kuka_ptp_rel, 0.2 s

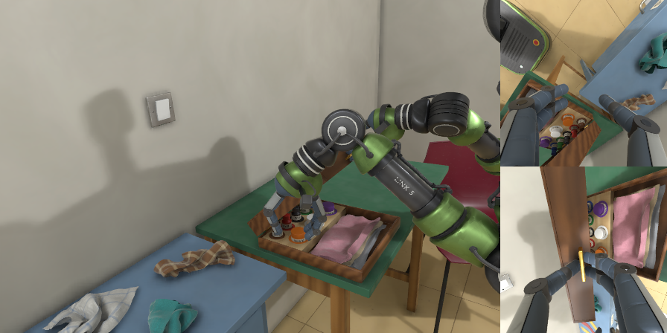R joints -60 -12 139 -66 -70 -132, 413 1 1054, 69 0 -72, -72 0 -69, 1, tips 0 -11 145, 12 7 146, -12 7 146. L joints 8 -11 143 -16 -86 -156, 421 296 981, 17 -1 -98, 80 59 13, 45, tips 0 31 146, 12 -30 147, -12 -30 147. Torso joints 624. Base. Camera 74 821 1357, 61 -72 -34, -78 -62 -10

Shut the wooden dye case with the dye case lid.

R: PTP_REL {A1 -3.37, A2 -3.03, A3 -1.63, A4 -5.93, A5 0.20, A6 6.57}
R: GRIP(0.0)
L: GRIP(45.0)
